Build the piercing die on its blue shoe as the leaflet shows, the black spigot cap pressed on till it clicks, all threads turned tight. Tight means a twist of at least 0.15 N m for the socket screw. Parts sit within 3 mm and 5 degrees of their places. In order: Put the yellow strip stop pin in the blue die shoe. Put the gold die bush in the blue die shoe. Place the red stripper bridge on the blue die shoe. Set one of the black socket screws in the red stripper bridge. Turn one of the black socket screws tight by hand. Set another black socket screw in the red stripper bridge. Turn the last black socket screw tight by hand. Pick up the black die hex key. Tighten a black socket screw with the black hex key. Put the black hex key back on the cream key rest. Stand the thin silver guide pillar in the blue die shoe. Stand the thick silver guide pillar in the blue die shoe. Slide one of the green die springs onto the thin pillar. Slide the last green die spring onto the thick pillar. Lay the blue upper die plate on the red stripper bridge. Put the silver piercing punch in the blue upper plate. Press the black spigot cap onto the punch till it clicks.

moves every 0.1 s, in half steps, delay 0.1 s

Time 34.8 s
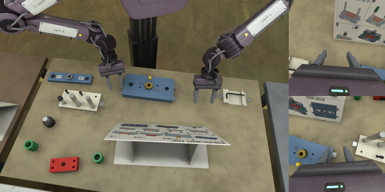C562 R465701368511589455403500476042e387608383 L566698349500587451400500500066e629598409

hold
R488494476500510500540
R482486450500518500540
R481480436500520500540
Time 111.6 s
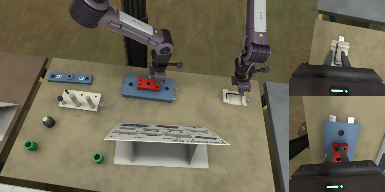C562 R515709382500600500515500401020e458592375 L619710371534594499496500400026e602608437

R497498503500394500500e500500500
R497498503500394500500
R496500501500394500500
R498498501500402500500
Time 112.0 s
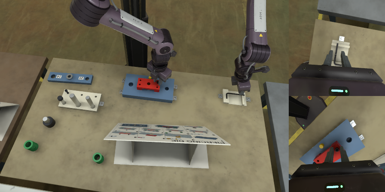C562 R515709382500600500582500443020e459591375 L619710371534594499496500400026e603608438

R498498501500440500500
hold
R497498500500498500500
R497498500500500500480
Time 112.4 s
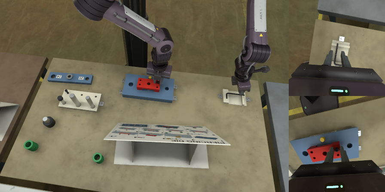C562 R515709382500600500597500477020e463586375 L619710371534594499496500400026e603608438

hold
hold
hold
hold
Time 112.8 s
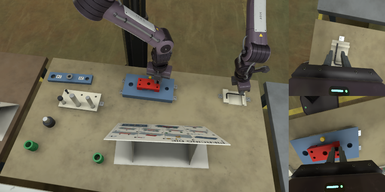C562 R515709382500600500597500477012e463586375 L619710371534594499496500400026e603608437

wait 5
R498500504
hold
hold
R498500504502544499500
R498500504502590499500
R500500503500606500500
R500500503500608500500
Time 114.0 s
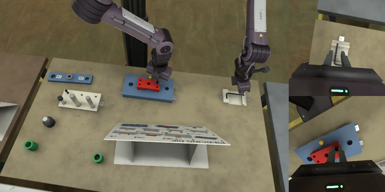C562 R515709382500600500584500446012e460589375 L619710371534594499496500400026e603608438

R500500503499608498500
R500500503500608497500
R500500503500608497500
R500500503499606498500
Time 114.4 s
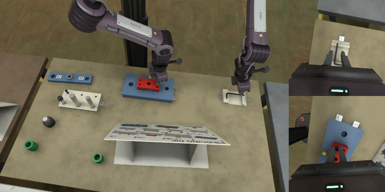C562 R515709382499600500519500402012e455597374 L619710371534594499496500400026e603608438

R500500503499606498500
R500500503499608498500
R500500503500608500500
R500500503500608500500
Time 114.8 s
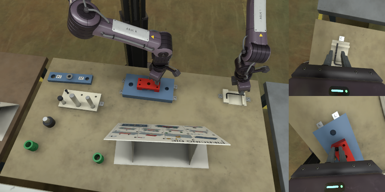C562 R515709382500600500442500419012e450605376 L619710371534594499496500400026e603608438

R500500503499608498500
R498500501499606498500
R498500501500608497500
R498500501500608497500
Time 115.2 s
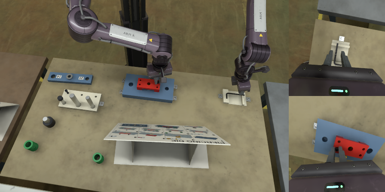C562 R515709382499600500401499487011e447612378 L619710371534594499496500400026e603608438

R498500501500606500500e499514508
R498500501500606500500e505502503
R498500501500606500500e503500500
R498500501500606500500e501504502
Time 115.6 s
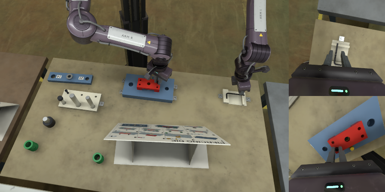C562 R516709382500600500423500563011e446616379 L619710371534594499496500400026e602608437

R497500503500606500500e503498500
R497500503500606500500e501502502
R497500503500606500500e503500500
R497500503500606500500e503500500
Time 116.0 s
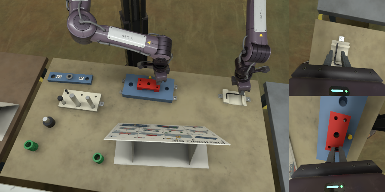C562 R516709382500600500493500600011e446616380 L619710371534594499496500400026e602608437

R497500503500606500500e503500500
R497500503500598500500
R497500503500560500500
R497500503500522500500
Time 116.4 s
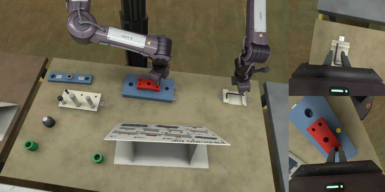C562 R516709382500600500566500575011e445617380 L619710371534594499496500400026e602608437

hold
hold
R498500504500500500528
hold
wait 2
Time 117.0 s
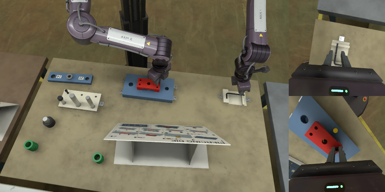C562 R516709382500600500573500569011e445618380 L619710371534594499496500400026e602608437

hold
hold
R497498500
hold
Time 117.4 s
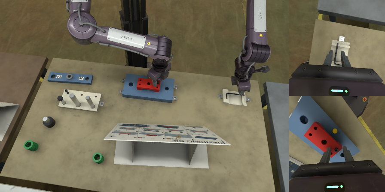C562 R516709382500600500573500569039e445618380 L619710371534594499496500400026e602608437

hold
hold
R496474501499496498500e503474487
R494452502499488498500e502450477
R482450500500466500500e498434473
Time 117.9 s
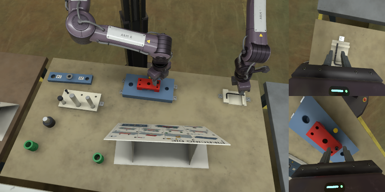C562 R515706382500600500571500571039e445616379 L619710371534594499496500400026e602608437

R465460498501446502504e487422472
R439468495500438500500e459434479
R415474494500438500500e429454489
R400480494500444500500e413466498
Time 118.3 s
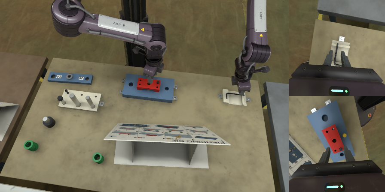C562 R506698381500600500537500593043e440601374 L619710371534594499496500400026e602608437

R396486492500450500500e410470507
R394490491501456502500
R396492492501460502500
R396494492500462500500
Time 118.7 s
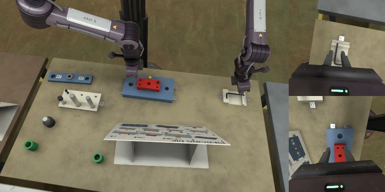C562 R483695379500600500501500600043e419594375 L619710371534594499496500400026e602608437

R396494492500462500500
R394496491500462500500e416476546
R394498491500464500500
R396498492500466500500
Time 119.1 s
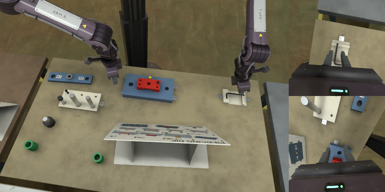C562 R460694376500600500472500596043e398589384 L619710371534594499496500400026e602608437

R396498492500464500500
R397498491498462501500
R396500492500462503500
R396502492501460502500
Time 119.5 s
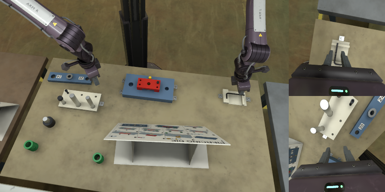C562 R437694374500600500447500585043e380586400 L618710371534594499496500400026e602608437

R397504491500458500500
R398506493498454501500
R401510493498448501500
R408516492500442500500
